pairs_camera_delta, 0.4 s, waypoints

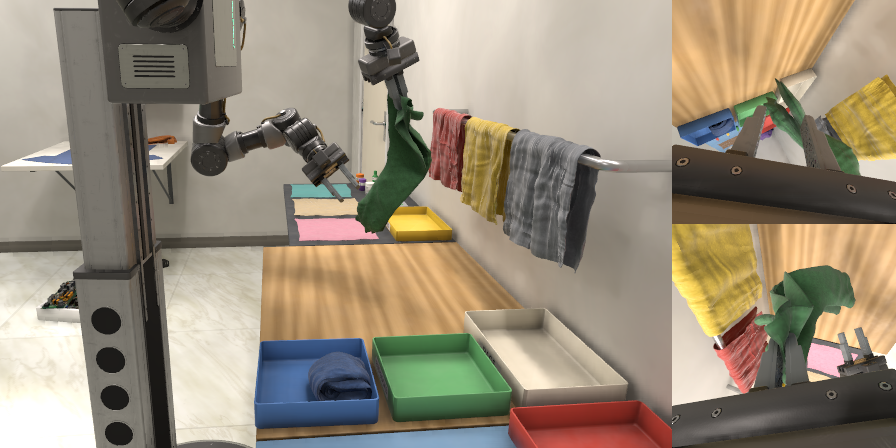R 139 -259 1197, 34 75 57, -86 49 -14, 6. L 28 -82 1396, 57 72 -40, 77 -63 -3, 41. Base. Camera 537, 1 -96 -28

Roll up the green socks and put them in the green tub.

R: position x=+4 y=-1 z=+1 rotation rx=+0.4 ry=-3.5 rz=-10.1 grip=-2 | L: position x=+0 y=+0 z=+0 | base forward=+0 left=+0 turn_left=+0.0
